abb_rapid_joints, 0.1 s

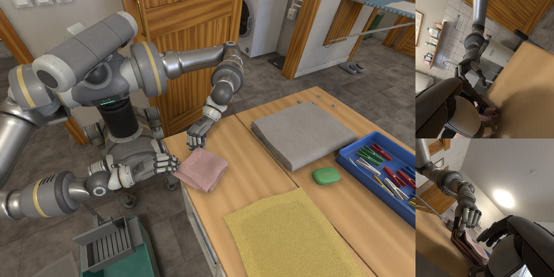R joints 111 38 -87 120 -130 -3 -160, 601 120 28, 11 81 -57, 8 57 82, 41, tips 13 13 104, 18 67 106, 4 67 105, -11 65 102, -23 68 92. L joints -29 85 73 136 115 -43 -58, 570 226 23, 37 -16 -92, -12 97 -22, 9, tips 13 -23 105, 13 -55 105, 5 -36 61, -8 -34 54, -18 -33 49. Torso joints 64. Camera 982 64 563, -60 30 -74, 44 90 0
T_ROB_R: MoveAbsJ [111.4,38.4,-86.6,120.1,-130.3,-2.6,-160.1], vmax, fine, tool0;
T_ROB_R: g_MoveTo 41.4;
T_ROB_R: Set_thumb [12.7,13.4,104.4];
T_ROB_R: Set_index [17.6,67.4,105.5];
T_ROB_R: Set_middle [3.5,67.4,105.4];
T_ROB_R: Set_ring [-10.9,64.7,102.4];
T_ROB_R: Set_little [-23.5,68.1,91.8];
T_ROB_L: MoveAbsJ [-28.9,84.8,73.4,136.0,114.9,-43.2,-57.6], vmax, fine, tool0;
T_ROB_L: g_MoveTo 9.5;
T_ROB_L: Set_thumb [12.7,-23.5,104.6];
T_ROB_L: Set_index [12.6,-54.8,104.8];
T_ROB_L: Set_middle [5.4,-36.3,61.0];
T_ROB_L: Set_ring [-8.2,-33.9,54.4];
T_ROB_L: Set_little [-17.6,-33.0,48.9];
Set_torso [64.3];

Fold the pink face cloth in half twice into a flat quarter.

T_ROB_R: MoveAbsJ [96.6,35.2,-71.3,123.0,-134.0,9.6,-164.2], vmax, fine, tool0;
T_ROB_R: g_MoveTo 36.4;
T_ROB_R: Set_thumb [12.7,16.2,104.4];
T_ROB_R: Set_index [17.6,65.4,105.5];
T_ROB_R: Set_middle [3.5,66.4,105.4];
T_ROB_R: Set_ring [-10.9,62.8,102.4];
T_ROB_R: Set_little [-23.5,64.6,92.1];
T_ROB_L: g_MoveTo 8.8;
T_ROB_L: Set_thumb [12.8,-23.6,104.7];
T_ROB_L: Set_index [12.9,-54.1,104.7];
T_ROB_L: Set_middle [5.3,-36.4,60.9];
T_ROB_L: Set_ring [-8.3,-34.0,54.0];
T_ROB_L: Set_little [-18.1,-32.9,48.2];
